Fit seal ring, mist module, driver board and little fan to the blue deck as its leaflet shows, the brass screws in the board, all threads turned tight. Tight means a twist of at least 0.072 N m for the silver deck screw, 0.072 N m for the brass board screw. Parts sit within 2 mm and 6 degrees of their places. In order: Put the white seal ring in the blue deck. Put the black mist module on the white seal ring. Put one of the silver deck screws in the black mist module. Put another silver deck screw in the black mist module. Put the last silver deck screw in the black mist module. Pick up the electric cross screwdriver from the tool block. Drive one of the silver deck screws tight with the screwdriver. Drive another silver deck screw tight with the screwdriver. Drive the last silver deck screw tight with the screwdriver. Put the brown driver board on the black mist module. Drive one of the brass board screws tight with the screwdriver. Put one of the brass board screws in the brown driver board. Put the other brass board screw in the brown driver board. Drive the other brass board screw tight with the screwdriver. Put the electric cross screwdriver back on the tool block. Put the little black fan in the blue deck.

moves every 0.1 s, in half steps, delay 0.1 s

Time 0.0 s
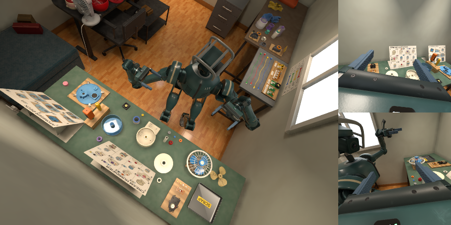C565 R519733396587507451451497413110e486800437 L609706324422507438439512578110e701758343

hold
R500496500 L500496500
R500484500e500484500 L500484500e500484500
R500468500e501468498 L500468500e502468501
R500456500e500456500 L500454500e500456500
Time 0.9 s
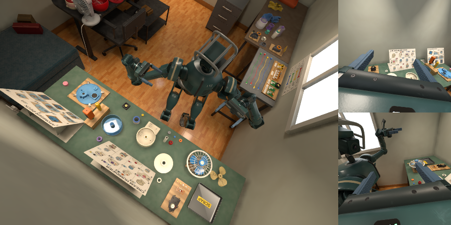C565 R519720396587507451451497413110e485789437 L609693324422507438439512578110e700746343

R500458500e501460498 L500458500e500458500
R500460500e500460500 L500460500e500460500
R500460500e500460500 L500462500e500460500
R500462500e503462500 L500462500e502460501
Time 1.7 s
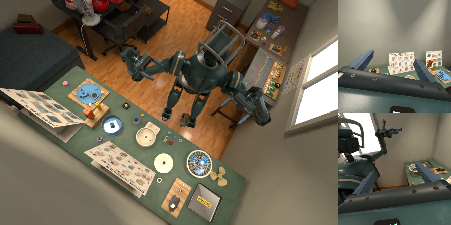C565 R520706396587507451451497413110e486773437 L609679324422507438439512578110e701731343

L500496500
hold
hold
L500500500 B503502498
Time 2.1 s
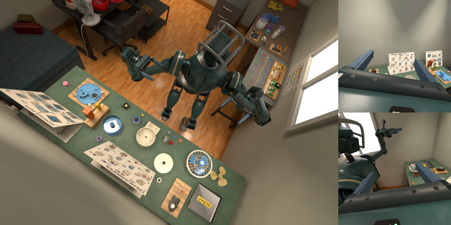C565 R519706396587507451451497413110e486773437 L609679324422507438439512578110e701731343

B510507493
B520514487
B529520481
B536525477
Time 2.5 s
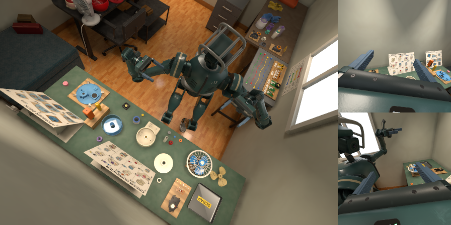C565 R520706392585507448449497414110e487773435 L607679318420507440441512580110e700731337

B541528473
B546531470
B549533467
B551534466
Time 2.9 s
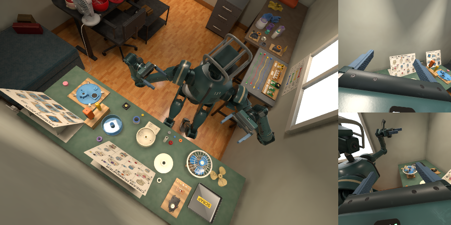C565 R523706379581507442442497419110e493773425 L604679297416507447448512584110e698731310

B551534466
B549532468
B546531469
B540527473
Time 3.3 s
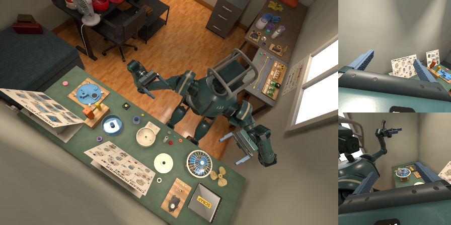C565 R524706362575507434434497425110e499773412 L596679273411507455456512589110e691731277

B534523477
B527518482
B518513488
B509507494
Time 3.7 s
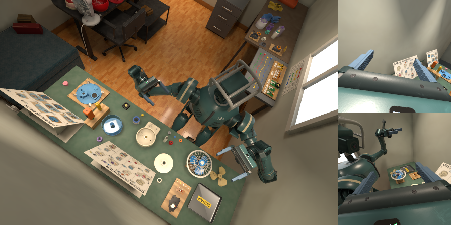C565 R524706352570507429429497429110e502773402 L590679258408507461462512592110e685731254

hold
hold
hold
hold
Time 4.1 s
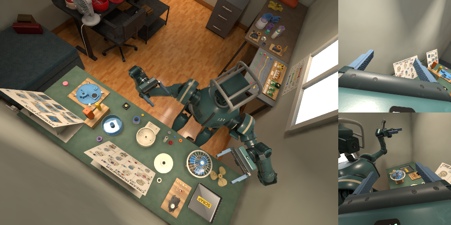C565 R524706352570507429429497430110e503773401 L590679258408507462463512592110e684731251

R499502494500500500460 L500504497500500500460
R497514475502504501460 L494526488501500498460
R496530451503510503460 L487552474504498495460
R495542424506516505460 L480578461505498491460
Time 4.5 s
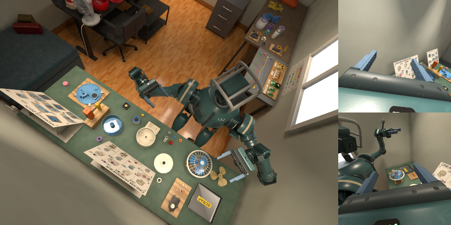C565 R524708348568508428428497431094e503774400 L589683256408508462462511592090e685732251

R492546404508522506461 L475594457507498488460
R492544396509528508500 L474604456508496486463
R493542397512532507500 L473604457510496485500
R493538400515534507500 L473606457511496483500
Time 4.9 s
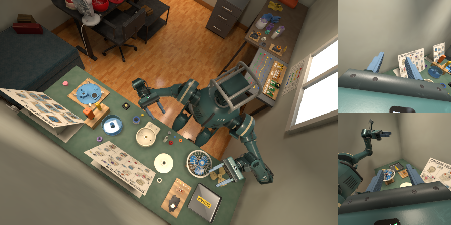C565 R523717328555516418417497444058e505777399 L584703247410518460461510592054e688741252

R494532408515536507500e485476503 L473604457512496482500
R494528415513536506500e481470498 L471606459512496479500
R493526420513536506500e478460492 L471606459512496479500
R493522425515536504500e474454484 L473604457513494480500
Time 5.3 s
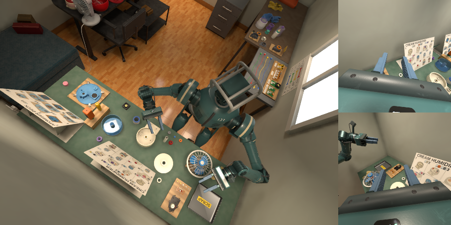C565 R522724308532528409406498466050e502772400 L578726237415534460460508591040e687749253

R494520428516536503500e475456464 L471604459513494480500
R494520431514536501500e481464441 L471606459513494480500
R493520433516534500500 L471604459513494480500
R494518434516536500500 L473604457513494480500
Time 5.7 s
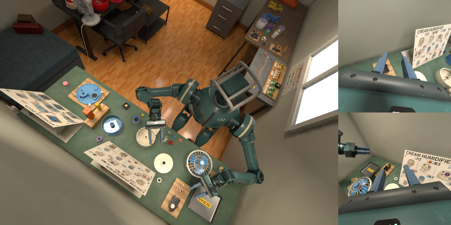C565 R521729293508539408400498490050e497763392 L571748229423550461457505590040e682754253

R496518435516536500500 L471604456513496480500
R499518435515536497500 L471602456512496482500
R497518436515536497500 L470600458513496484500
R499518438515534497500 L470602458511496486500
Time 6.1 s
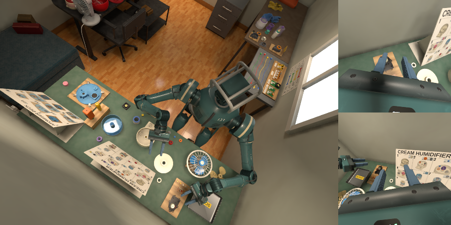C565 R521732279486549414401499516050e497759373 L565771219432564464455502589040e674759253

R501518439514534496500 L471600456510496488500e453516504
R503520436513534493500 L473598457506496489500e455514505
R503522436513534493500e526456429 L477590461505496491500
R504524431513534493500e523440436 L484574475
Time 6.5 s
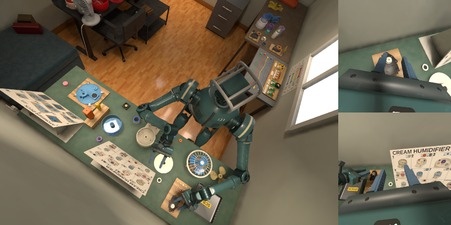C565 R521737265468559426408500540050e502754354 L559792211440573467453501588040e664763254

R504528428512534492500e529440439 L492552488501498498500
R508540427513534490500e535444441 L498528496
R510546431510530490500e538454446 L500506497
R506548451506522492500e531474461
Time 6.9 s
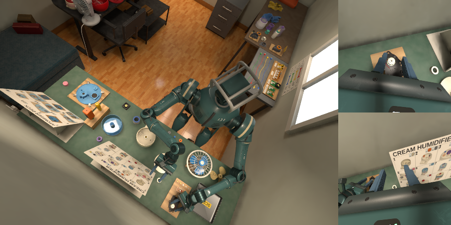C565 R523744250455568442421499561050e509741340 L557802208441574467452500588040e659766255

R503542471504514495500e516484480
R502526488e505490494
hold
L501496498500500500500
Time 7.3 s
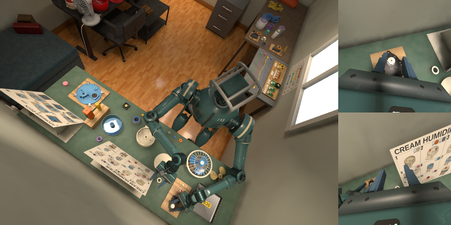C565 R523751244451570448427500568050e513737334 L557802208441574467452500588040e660767255

hold
hold
hold
L498518496
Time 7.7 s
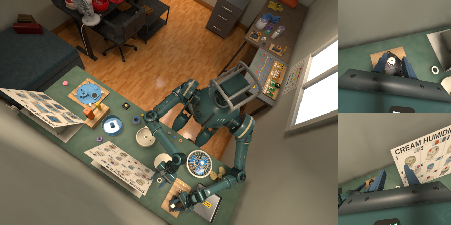C565 R523751244452570448427500568050e513737335 L558802208441574468452500588040e660767255

L496534492
L497540495
L498530496500498500500
L501526498
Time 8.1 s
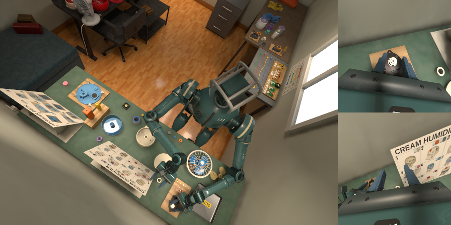C565 R523751244452570448427500568050e513737335 L557808207442574468452500588040e658768256

L500522500
L500516500
hold
hold
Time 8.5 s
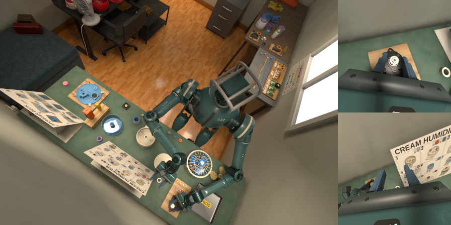C565 R523751244452570448427500568050e513737335 L557812207442574467451500587040e658770257

L500500500500500500460
hold
hold
hold
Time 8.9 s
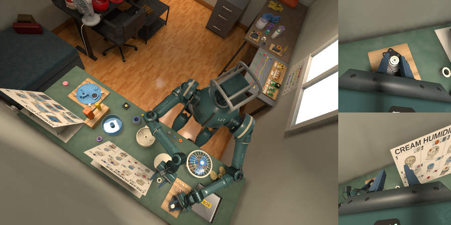C565 R523751244452570448427500568050e513737335 L557812207442574467451500587026e658770257

hold
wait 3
L500480500
L503458500
L517438498500492500500
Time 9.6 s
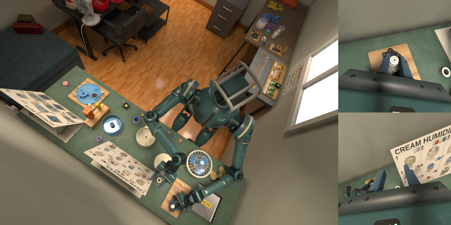C565 R523751244452571448427500568050e513737335 L557811207442574467451500587025e658770257

R502504501500502500500 L536426500500484500500
R506526502501506498500 L554416500500476500500
R512552502501512498500 L567416497501468498500
R515572504501522498500e514510486 L569420497501464498500
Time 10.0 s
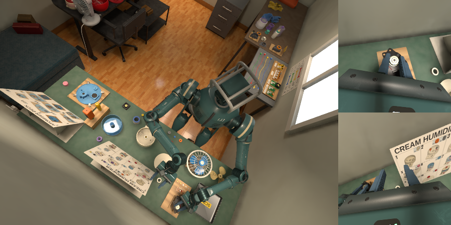C565 R524753244451571449428500569050e514738334 L564796207446574461442500581025e664765254

R518584507501530498500e518498484 L567424497501462498500
R518584507501536498500e527500476 L567428497500462500500
R517580508501536498500e533506472 L567430497500462500500
R517578508503536497500e537510470 L568438498501460498500
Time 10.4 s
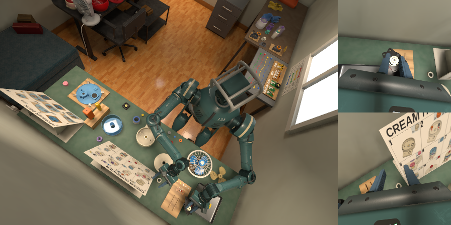C565 R527769245443572460443500582050e518739330 L578779206458574448422500563025e672759253

R517572508503536497500e541510471 L568430498501460498500
R518578509503536497500e546520468 L574430501501460498500
R519580508500534497500e545522472 L578430499498462499500
R518584507500532497500e547530476 L581434498501466498500
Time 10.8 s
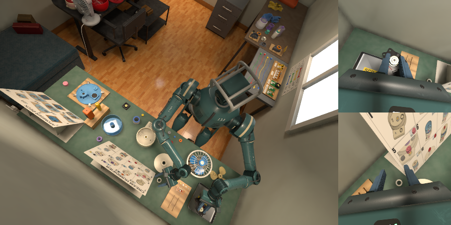C565 R531786247436573478467500595050e527742324 L593765206475574438408500538025e676753251

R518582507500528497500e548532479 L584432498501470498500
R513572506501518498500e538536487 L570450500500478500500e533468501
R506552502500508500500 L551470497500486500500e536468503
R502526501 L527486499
